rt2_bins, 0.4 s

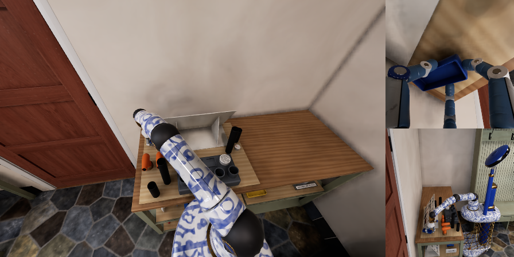R 645 294 46, 17 -7 -98, -11 99 -9, 48, tips 0 -32 146, 27 16 146, -28 17 146. Base. Camera 20 138 779, 68 -11 -73, -16 -99 0

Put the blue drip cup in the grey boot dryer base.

0 79 112 174 129 129 91 195 128 128 128 128 128 128 128 128 128 128 128 128
